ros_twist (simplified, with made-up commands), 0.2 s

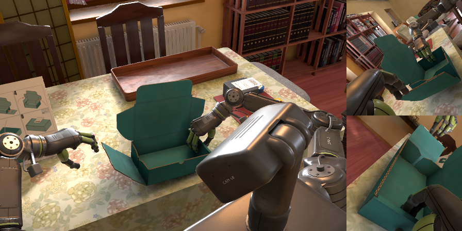R 491 -214 792, 7 19 -98, 17 96 20, 9, tips 16 35 121, 23 59 124, 6 60 123, -10 44 56, -22 42 51. L 549 169 920, 8 -42 -90, -9 90 -43, 55, tips 15 -12 125, 24 -82 125, 6 -82 125, -10 -40 66, -21 -39 59. Base. Camera -176 300 1544, 69 -43 -58, -55 -83 -5

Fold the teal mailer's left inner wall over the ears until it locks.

right_twist: {linear: {x: 0.006, y: 0.004, z: 0.028}, angular: {x: 0.00, y: 0.00, z: 0.00}}
right_gripper: {position: 0.011}
right_thumb: {thumb_x: 0.000, thumb_y: 0.000, thumb_z: 0.000}
right_index: {index_x: 0.000, index_y: 0.000, index_z: 0.000}
right_middle: {middle_x: 0.000, middle_y: 0.005, middle_z: 0.000}
right_ring: {ring_x: 0.001, ring_y: 0.001, ring_z: -0.005}
right_little: {little_x: 0.000, little_y: 0.000, little_z: 0.000}
left_twist: {linear: {x: 0.000, y: 0.000, z: 0.000}, angular: {x: 0.00, y: 0.00, z: 0.00}}
left_gripper: {position: 0.056}
left_thumb: {thumb_x: 0.000, thumb_y: 0.000, thumb_z: 0.000}
left_index: {index_x: 0.000, index_y: 0.000, index_z: 0.000}
left_middle: {middle_x: 0.000, middle_y: 0.000, middle_z: 0.000}
left_ring: {ring_x: 0.000, ring_y: 0.000, ring_z: 0.000}
left_little: {little_x: 0.000, little_y: 0.000, little_z: 0.000}
cmd_vel: {linear: {x: 0.000, y: 0.000}, angular: {z: 0.00}}
